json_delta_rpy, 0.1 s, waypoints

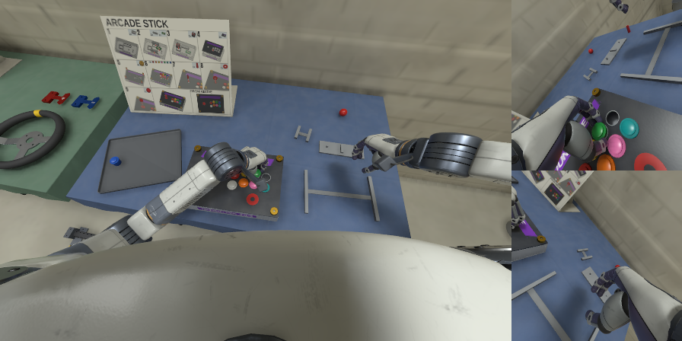R 384 -337 162, 0 0 -100, 99 15 0, 32, tips 15 23 124, 24 70 125, 6 71 125, -10 40 66, -21 39 59. L 410 -19 76, 0 0 -100, -75 66 0, 27, tips 15 -26 124, 24 -68 125, 6 -69 125, -10 -42 56, -22 -42 51. Base. Head -3 62. Camera 115 -3 647, 47 -2 -88, -5 -100 0

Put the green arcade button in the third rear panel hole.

{"right": {"position": {"x": -0.1, "y": 0.2, "z": 0.5}, "rotation": {"roll": 0.1, "pitch": 0.0, "yaw": 0.4}, "grip": 0.33, "thumb": {"thumb_x": 0.1, "thumb_y": -0.1, "thumb_z": 0.0}, "index": {"index_x": 0.0, "index_y": 0.1, "index_z": 0.0}, "middle": {"middle_x": 0.0, "middle_y": -0.4, "middle_z": -0.7}, "ring": {"ring_x": -0.1, "ring_y": 0.0, "ring_z": 0.1}, "little": {"little_x": 0.3, "little_y": 0.0, "little_z": 0.0}}, "left": {"position": {"x": -0.3, "y": 0.0, "z": 0.2}, "rotation": {"roll": 0.1, "pitch": 0.1, "yaw": -0.3}, "grip": 0.33, "thumb": {"thumb_x": -0.1, "thumb_y": 3.4, "thumb_z": 0.1}, "index": {"index_x": -0.1, "index_y": -3.3, "index_z": 0.1}, "middle": {"middle_x": 0.0, "middle_y": -3.3, "middle_z": 0.1}, "ring": {"ring_x": -0.5, "ring_y": 0.5, "ring_z": 0.4}, "little": {"little_x": 0.4, "little_y": -0.1, "little_z": 0.1}}, "base": {"forward": 0.1, "left": 0.2, "turn_left": 0.0}, "head": {"pan": -0.3, "tilt": -0.1}}
